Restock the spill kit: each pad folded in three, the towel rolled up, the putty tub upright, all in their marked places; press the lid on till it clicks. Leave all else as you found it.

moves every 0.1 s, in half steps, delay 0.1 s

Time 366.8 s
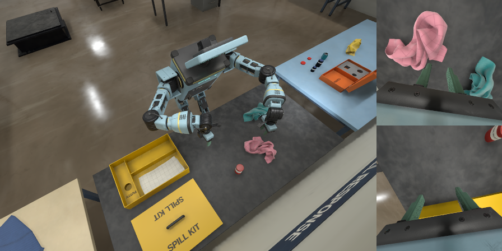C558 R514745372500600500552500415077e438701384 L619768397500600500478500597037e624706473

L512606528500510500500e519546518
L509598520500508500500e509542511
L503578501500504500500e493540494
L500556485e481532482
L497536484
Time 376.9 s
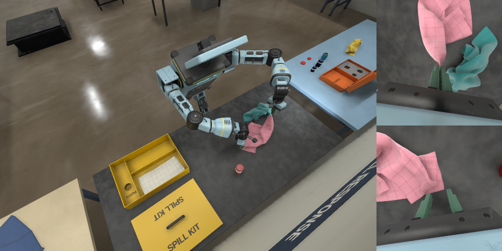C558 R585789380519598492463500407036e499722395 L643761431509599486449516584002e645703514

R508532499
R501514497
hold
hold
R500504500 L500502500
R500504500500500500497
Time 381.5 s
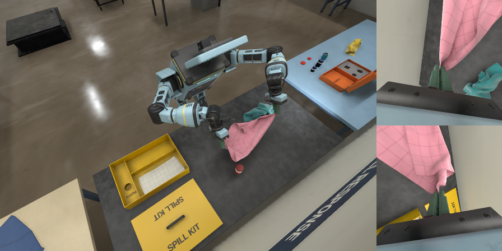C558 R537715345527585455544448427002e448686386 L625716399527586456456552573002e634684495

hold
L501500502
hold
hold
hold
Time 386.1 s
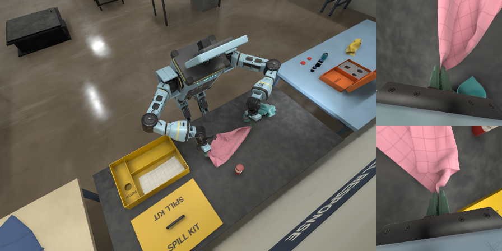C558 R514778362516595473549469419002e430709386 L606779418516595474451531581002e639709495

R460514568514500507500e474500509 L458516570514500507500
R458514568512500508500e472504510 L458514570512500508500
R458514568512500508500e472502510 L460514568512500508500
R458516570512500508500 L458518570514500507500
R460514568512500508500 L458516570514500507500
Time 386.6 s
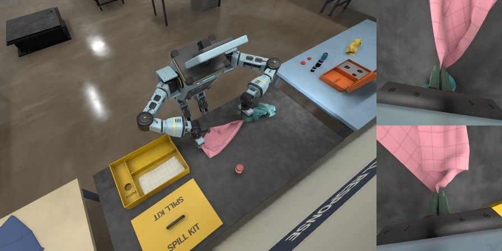C558 R503783381509598484551482416002e422710388 L595784437509598485449518584002e641711499

R460514568512500508500 L460514568512500508500
R458516568512500508500 L460516568512500508500e505506511
R458518568511500506500 L460518568511500506500
R460518568511500506500 L460518568511500506500
R461518565511500506500 L461518565511500506500
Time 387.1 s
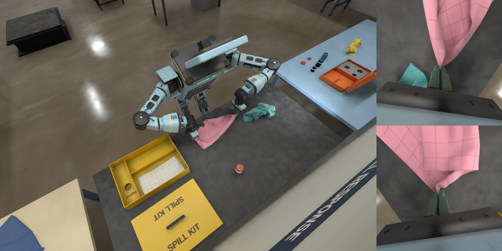C558 R491787400503600495552494415002e415713392 L583788456503600496448505586002e642714502

R470512548509500505500 L470512548507500506500
R480506530506500504500 L480508530504500505500
R491504515 L491504515
L498502505503500501500
hold
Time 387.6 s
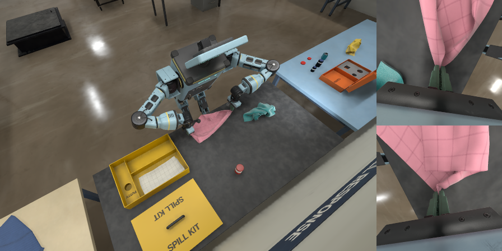C558 R486789409500600500552501414002e413714393 L577791465499600501448499586002e642717503

hold
hold
R512472493501502497500e499482498 L508494488499500503500
R523442483502504495500e504472498 L516490476496500506500
R532420478504504494500e501462497 L521486469495500509500
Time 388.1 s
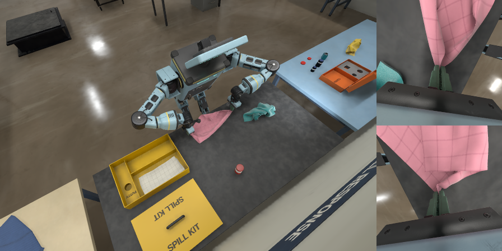C558 R487785408501600501551500414002e413711393 L578790464498600501448499586002e642716504

R537408475505506491500 L524486466493500509500
R541400474504506489500 L525484463493500509500e507484521
R541400474503506492500 L523486462493500509500
R543402473503506492500 L522488460493500509500
R545404474505506491500 L522488460493500509500
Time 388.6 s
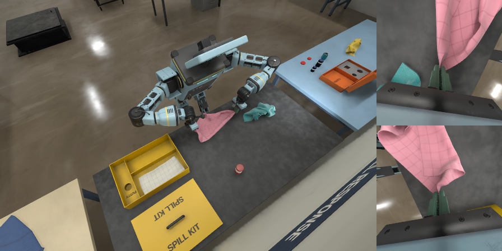C558 R497759401509600503546499411002e416701392 L585786454489599495448499586002e644714509

R546404476504508489500 L519488459493500509500
R548404475504508489500e530460494 L517490458493500509500
R551404476504506489500e534456494 L516490456494500511500
R553404477504506489500 L515490454494500511500
R556408478504508489500 L512490453494500511500
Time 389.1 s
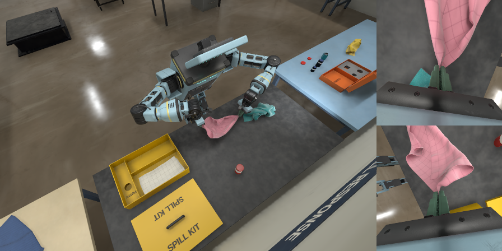C558 R511733395519598507540498409002e425690390 L590783442480597489449499586002e644714509

R558410479504508489500 L510490452492500512500
R563410479502508490500e553458497 L511490450491500510500
R566412480504508489500e556458500 L507490447491500510500
R568414481503508488500e557462501 L507490445492500512500
R570418481503508488500e563464503 L505492441492500512500
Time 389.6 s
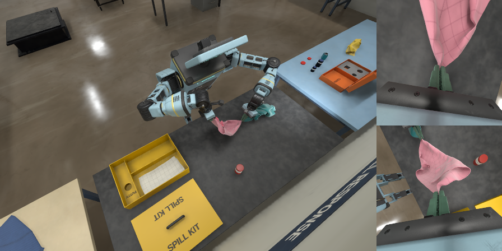C558 R527708389528595509533499406002e441680389 L593780428470594482449500586002e643716505

R575418481503508488500e569462507 L502490438492498512500
R580424483503508488500 L501492436492498512500
R584428483503508488500 L500492435492500512500e484510463
R587432484505510487500 L498494431490500513500e482512462
R593436484504510485500 L496492425490500513500e477516458
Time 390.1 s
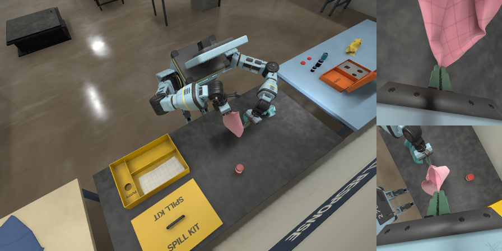C558 R549687384539591511527500404002e462670392 L593778411459588476449500586002e638719495

R591444484504510485500 L495494428491500515500e476518454
R571462489502508490500 L496494445493500509500
R545476494501506493500 L498496466496498506500
R521486498 L497496484497498503500
L498500496498500501500
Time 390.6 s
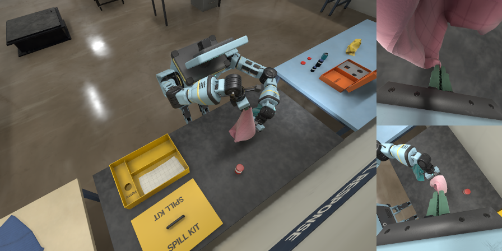C558 R567675382548587511520501402002e478667398 L593777396451582470448500586002e634722487

hold
hold
hold
hold
hold
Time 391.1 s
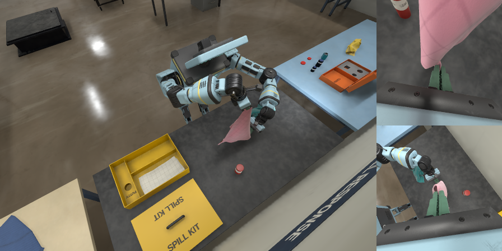C558 R567675382548587510520501402002e478667398 L592777396451582470448501586002e634722487

hold
hold
hold
hold
hold
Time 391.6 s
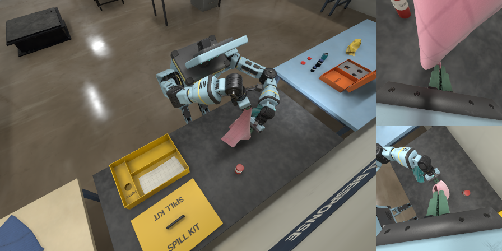C558 R567675381548587510520501402002e478667398 L592777396451582470448501586002e634722487

hold
hold
hold
hold
hold
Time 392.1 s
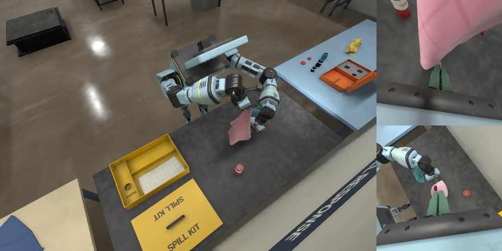C558 R567675381548587510520501402002e478667398 L592777396451582470448501586002e634722487

hold
hold
R476506480492498501500 L519484505499498492500
R450514456483496505500 L540468511497496482500
R429524437476494510500e445504484 L557448517494494472500
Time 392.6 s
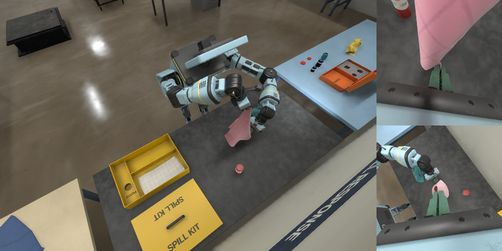C558 R564676378547588507521497402002e474668396 L596774397455584469447504585002e636719489

R420534430471492513500e436502484 L564436518494494466500
R417542429469492513500 L566420517495492463500
R422554431469492513500 L560414513495492463500
R430564434469492513500 L551404508493492464500e503434518
R439568439468492512500 L545398504493492464500e497430512
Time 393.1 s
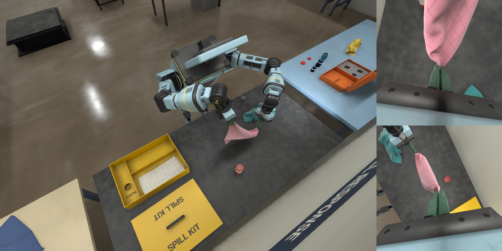C558 R543688360537592485530473408002e455672391 L612754401486591461447526581002e639702497

R448572446468492512500 L537392499493492464500e489432500
R457576451471492513500 L526388495494492466500e482432495
R467578458471492513500 L517390488495494467500
R474578465472492512500e466530493 L512394486495494467500
R485556476479494507500e477516497 L505416487495494474500
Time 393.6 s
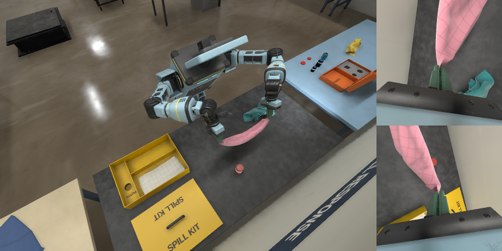C558 R531708346529588462541453422002e443681388 L620724400517588456453547575002e634684495

R492534486486498504500 L500450491497496484500
R497516493 L500480496
R499506498498500501500 L502492499
hold
hold
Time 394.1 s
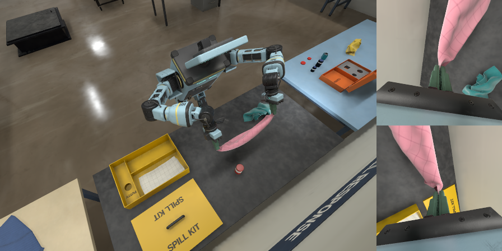C558 R529715344527585455544447427002e441682388 L620714398527585455456553573002e632681494

hold
hold
hold
hold
hold
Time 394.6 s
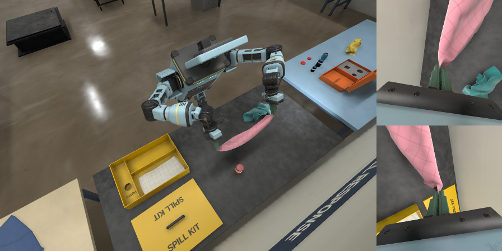C558 R529715344527585455544447427002e441682388 L620714398527585455456553573002e632681494

hold
hold
hold
hold
hold
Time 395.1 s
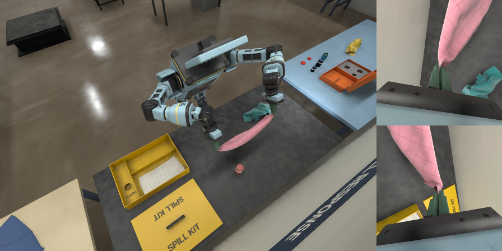C558 R529715344527585455544447427002e441682388 L620715398527585455456553573002e632681494

hold
hold
hold
hold
hold
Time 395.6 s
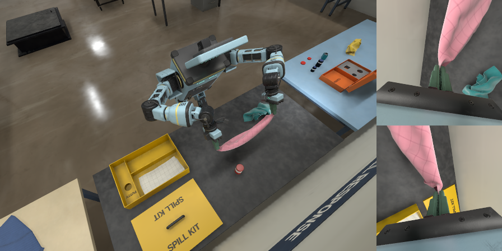C558 R529715344527585455544447427002e441682388 L620715398527585455456553573002e632681494

hold
R490526502504500505500 L492528501503500503500
R480554509509500507500 L482554508509500505500
R472568521509500505500 L472568521508500503500
R468566536506498504500 L466568537505500502500e513514514
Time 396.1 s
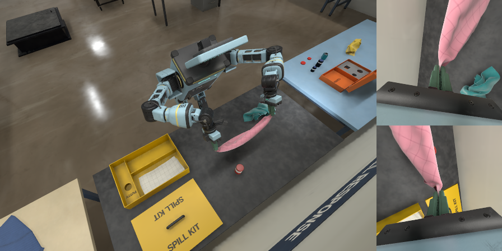C558 R526722345525588459545452425002e438686387 L617722400525587458455549575002e633684493

R465564550506500504500e459518505 L466564552506500504500
R464562559509500505500 L464562559509500507500
R463562562512500508500 L465564561512500508500
R463568560513500510500 L464568559514500507500
R463568560515500509500 L464566559515500509500
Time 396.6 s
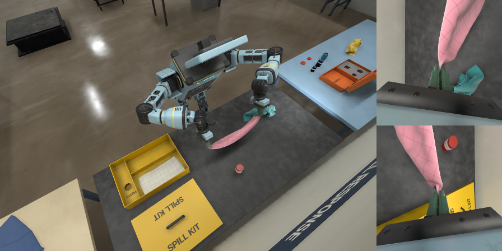C558 R517740360520592466548460422002e428692388 L607740414521591465453541578002e637689498

R462568562515500509500e474518505 L463568562515500509500
R462568562515500509500 L462570564515500509500
R461574565516500511500 L461574567516500511500
R459578566517500510500 L461578567517500510500e509526507
R459574566517500510500 L461576565517500510500
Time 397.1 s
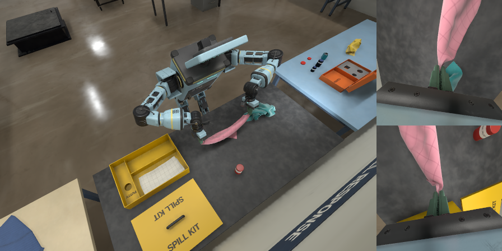C558 R506760377512597478550475417002e422699389 L597760432513597478450526583002e640697501

R459572566517500510500e488522503 L459572566517500510500
R460572568516500511500 L461572565517500510500
R461568565515500509500 L462568564515500509500
R462562562514500507500 L462562562512500508500
R463556562512500508500 L462556562512500508500
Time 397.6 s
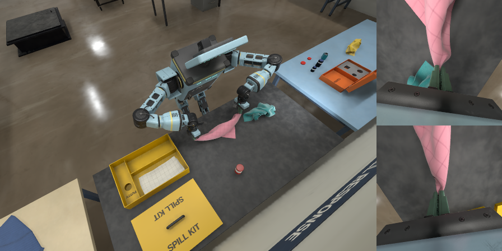C558 R495779395504600493551492415002e418707390 L586779449505600492449509585002e641707500

R464550559509498507500 L464550559511500506500
R473536542509498505500 L475536543507500506500e497522499
R481522528 L483524527506500504500e499510498
R493510514 L492510512
hold
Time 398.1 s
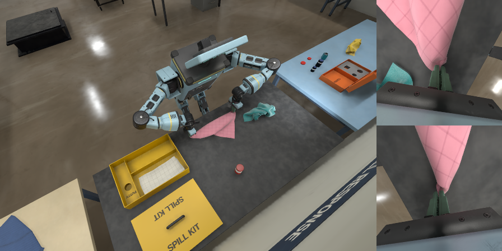C558 R488789407500600500552500415002e417711391 L579789461500600500449500586002e641712500

hold
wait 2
R499500498500502500510
R499498498500502500522
R497496499
R497490497500500500514
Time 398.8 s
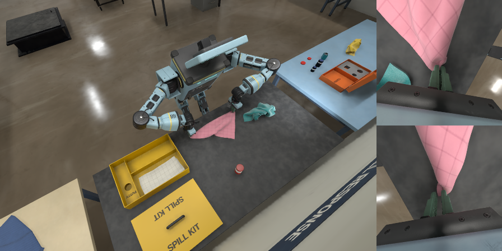C558 R488789406500600500552500414024e416711391 L579789461500600500449500586002e641712500

R502466488
R514438481500498500505
R535430480500492500500e526462489
R557438482500486500500e553460477
R580456487501478502500e580468468
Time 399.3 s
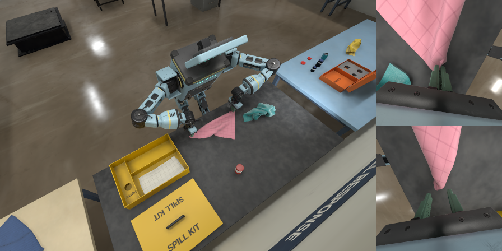C558 R493777403500600500555500416038e421703389 L579789461500600500449500586002e641712500

R596474496502470499500e601476467
R602488499502468499500
R605490500500468500500
R605490500500468500500
R605490500499468498500
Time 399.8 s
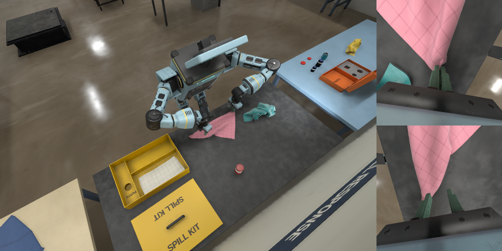C558 R519771401499600500576501435038e450699382 L579789461500600500449500586002e641712500

R605490500499468498500e601494502
R604490499499468498500e597494508
R604490499499468498500e598500514
R604492499499468498500e596506520
R605490500499468498500e596508526
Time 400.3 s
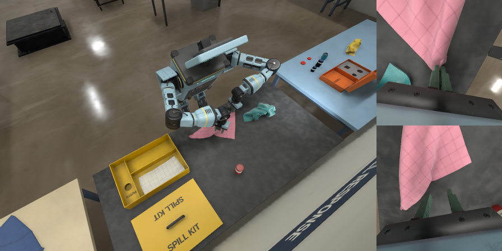C558 R548768401499600500592501461038e477699385 L579790461500600500449500586002e641712500

R600490500499470498500e587508530
R576494500500478500500e564506527
R547494497499486498500
R521498498499492498500
hold
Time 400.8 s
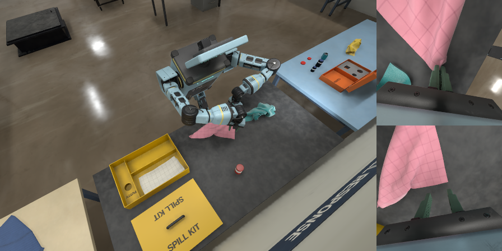C558 R568766401499600500598501481038e493701391 L579789461500600500449500586002e641712500

hold
hold
hold
R505534502
R509570507500498500500
R512596512e523552508
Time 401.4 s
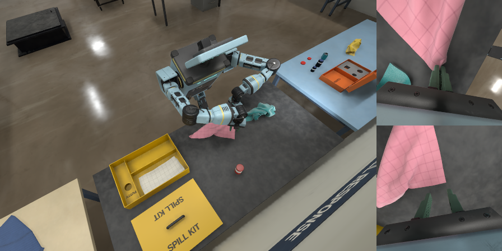C558 R569771402499600500598501482038e494705391 L579789461500600500449500586002e641712500

R513600510500498500500e524550511
R507588506
R503568503
R500544500
R500522500
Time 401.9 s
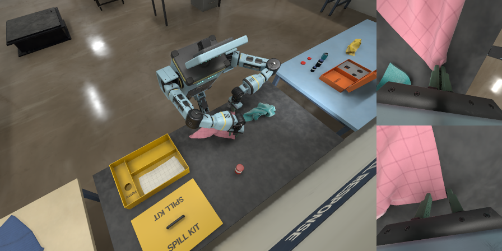C558 R571793403499600500599501483038e498716394 L579789461500600500449500586002e641712500

hold
hold
hold
R498510501500500500496
hold
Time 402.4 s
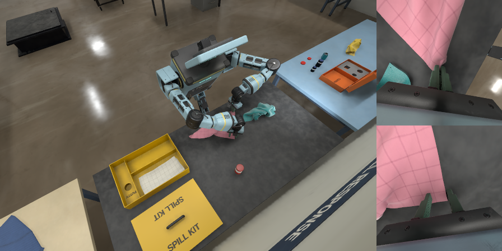C558 R571793403498600500599502483035e499716394 L579789461500600500449500586002e641712500

R499508498501500502496
hold
R501506497501500502496
R500506496502500504500
R500508496502500504496
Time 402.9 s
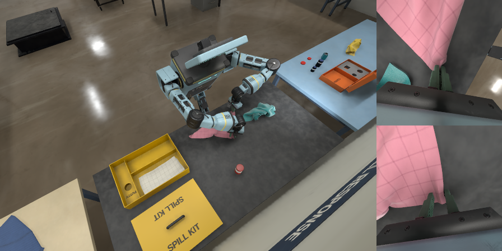C558 R571793403496600500599504483026e500717395 L579789461500600500449500586002e641712500

R501508497
R500508500501500502496
hold
R499508503501500502496
R497508503
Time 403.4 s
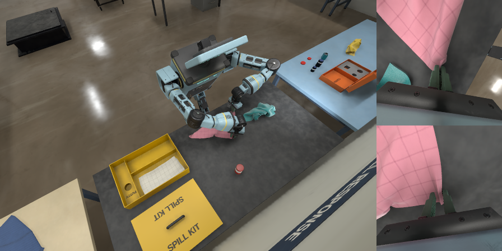C558 R571793403495600500598505484014e501717395 L579789461500600500449500586002e641712500

R497508503501500502496
R498508505
R500508504502500499497
hold
R499508503500500500497
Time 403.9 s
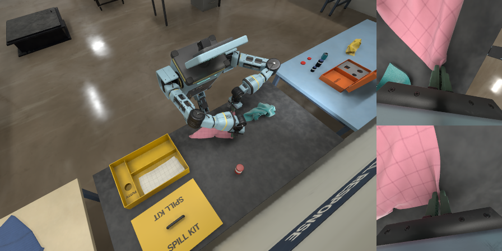C558 R571793404495600500598505483006e501717395 L579789461500600500449500586002e641712500

hold
hold
R494488496498506494500 L507484486498508494500
R488466488495510489500 L514464472494516487500
R484440479491514484505 L517448460494524481500
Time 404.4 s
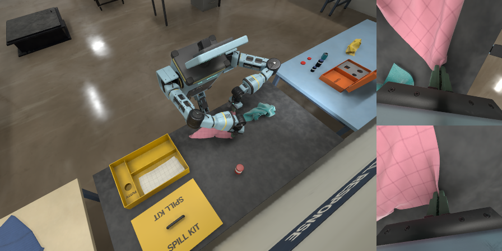C558 R570790402499600498598501480002e497714393 L581786458505600498454504589002e640710498

R482430477488518481500 L521442452495528478500
R483426477487518480500e448444477 L523440448492530477500e482446473
R484426474488518481500e451446482 L525438448492530477500
R481424471488518481500e450452485 L529432442492528477500
R478422468488518481500e446456486 L531428435492528477500
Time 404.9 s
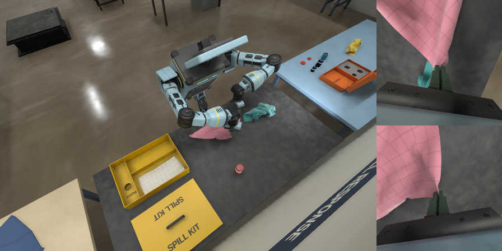C558 R565770396515598485592480465002e483701387 L587769444523596487482517597002e636696492

R477422466487518480500e443454490 L532426432492530477500
R476420465487518480500 L533424429492530477500
R476420465488518481500 L534424427492530477500
R474426465486518482500 L534426427492530477500
R476422465485518480500 L534422427490530478500
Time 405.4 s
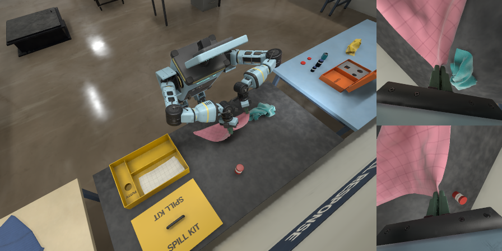C558 R559748386529590469579459454002e468690385 L596748424537589472514524596002e631685490

R478420464487518480500e454466505 L533422429490528478500
R484418463488518481500e459464507 L532418432492528477500e486466502
R492414462488518481500e471468508 L531414435492530477500e485464505
R504406459488516481500e485468511 L529408442490528478500e490466511
R514402457488516481500e497468512 L529404451491526480500e490470513
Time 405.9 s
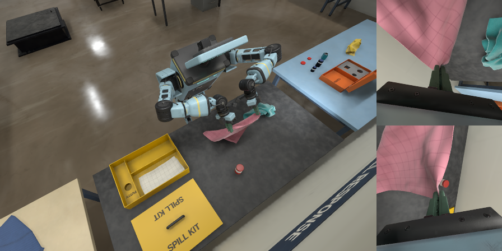C558 R555725376539579453561440449002e458681387 L605725406545577455544525586002e628676491

R523400457488516483500e508466514 L527398456493526479500e491470515
R526400458488516483500e517468514 L525398457494526481500e491472515
R527398458488516481500e520468515 L525398457492526482500e492476512
R527398458488516481500e522468516 L525400457491526480500e491478510
R525396457486516482500e526468519 L525396457491526480500e490478507
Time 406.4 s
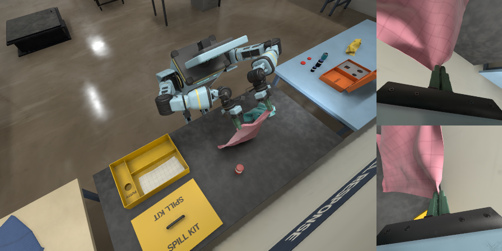C558 R562697365543567439542426448002e463672391 L612697394545565439567520571002e625668494

R524402459487516484500e528472520 L524402459494526481500e488482503
R518428471492512486500e524480516 L518426471495520485500
R512452482494506492500 L512454482496512491500
R504476489 L505478491
L501494497499502498500
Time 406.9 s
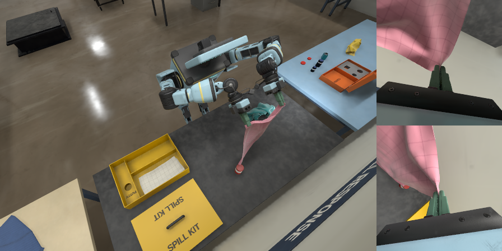C558 R566680358543558431530419450002e468667395 L616680387542558430579514559002e623665494

R500502500499500498500
L500500500
hold
hold
hold
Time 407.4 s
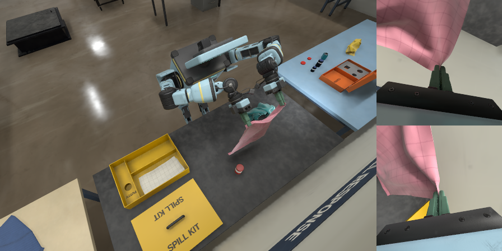C558 R566680358543557431530418451002e467668395 L616679387542557430579514559002e623665494

hold
hold
hold
hold
hold
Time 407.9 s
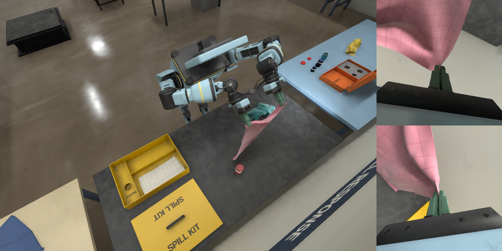C558 R566680358543558431530418451002e467668395 L616679387542557430579514559002e623665494

hold
hold
hold
hold
hold
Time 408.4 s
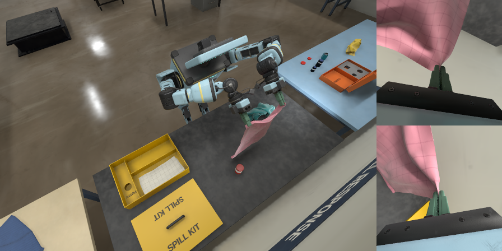C558 R566680358543558431530418451002e467668395 L616679387542557430579514559002e623665494

hold
R509522481 L510522483
R517546464503502501500 L518548466501500502500
R518574455503502503500 L520574456503500503500
R513586464506500504500e508534483 L515586465506500504500
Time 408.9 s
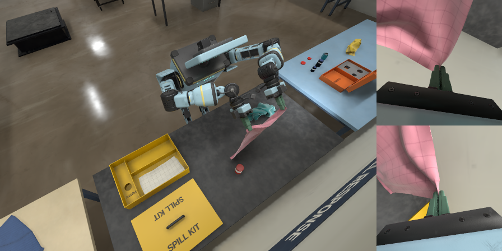C558 R569689352542559431530419449002e470672392 L619689381542559431579514560002e623670490

R491590504512500508500 L493588505512500508500
R470582546517500510500 L472582547517500510500e517512514
R456574569520500511500 L458576570517494514500e519506524
R452570575521500513500 L455572576516490521500e519508524
R453568577521500513500 L455570576513486525500
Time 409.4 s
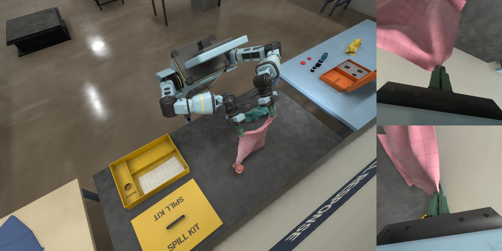C558 R561711362537572441537431438002e464678389 L612711392536572440575516564002e628674492

R455570576521500513500 L456568576513482525500
R457566573519500514500e480510493 L457566573512478523500
R460566568518500512500e487510495 L460566568510476524500
R463562560517500510500e489514494 L465564561510472522500
R467562554517500510500e492520492 L469562555509470520500
